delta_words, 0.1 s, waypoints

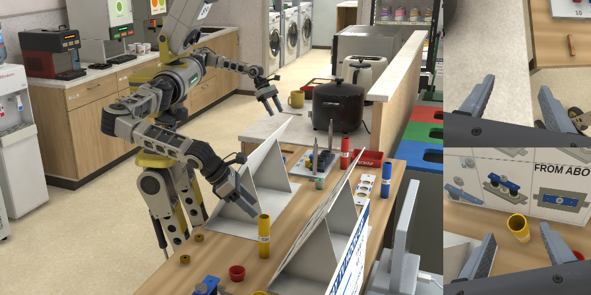R 61 640 1161, 66 75 -1, -2 0 -100, 61. L 228 679 2131, 42 82 -38, -66 -1 -75, 61. Base. Camera 804, -1 37 93, 100 4 0

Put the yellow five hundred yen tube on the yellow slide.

R right 30 down 55 tipaway 0 L tipaway 0 B500500500
